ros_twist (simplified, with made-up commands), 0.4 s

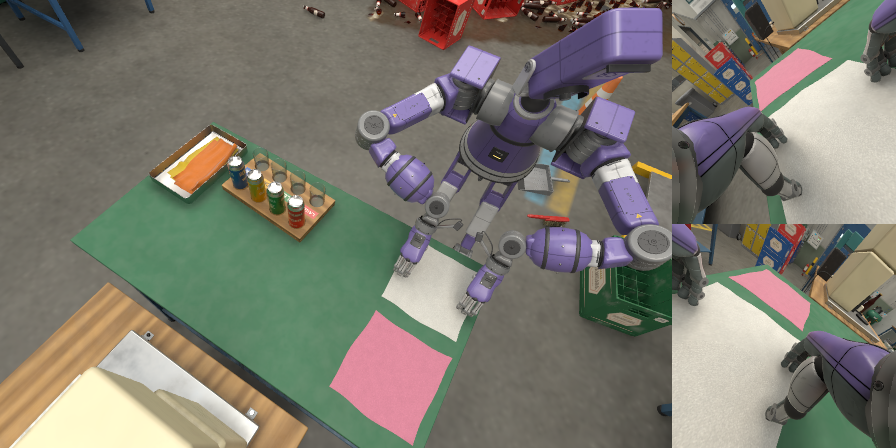R 490 -72 17, 1 0 -100, 100 -1 1, 64, tips 15 7 125, 21 86 126, 3 86 126, -12 86 121. L 493 123 17, 1 0 -100, -100 2 -1, 63, tips 15 -8 125, 21 -85 126, 4 -86 125, -13 -87 121. Base. Camera 1068 -64 1035, -48 -24 -85, -53 84 6

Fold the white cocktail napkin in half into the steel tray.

right_twist: {linear: {x: 0.000, y: 0.000, z: -0.011}, angular: {x: 0.00, y: 0.00, z: 0.00}}
right_gripper: {position: 0.063}
right_thumb: {thumb_x: 0.000, thumb_y: 0.005, thumb_z: 0.000}
right_index: {index_x: 0.000, index_y: 0.000, index_z: 0.000}
right_middle: {middle_x: 0.000, middle_y: 0.000, middle_z: 0.000}
right_ring: {ring_x: 0.000, ring_y: -0.005, ring_z: 0.000}
left_twist: {linear: {x: 0.000, y: 0.000, z: -0.013}, angular: {x: 0.00, y: 0.00, z: 0.00}}
left_gripper: {position: 0.063}
left_thumb: {thumb_x: 0.000, thumb_y: 0.000, thumb_z: 0.000}
left_index: {index_x: 0.000, index_y: 0.000, index_z: 0.000}
left_middle: {middle_x: 0.000, middle_y: 0.000, middle_z: 0.000}
left_ring: {ring_x: 0.000, ring_y: 0.000, ring_z: 0.000}
cmd_vel: {linear: {x: 0.000, y: 0.000}, angular: {z: 0.000}}
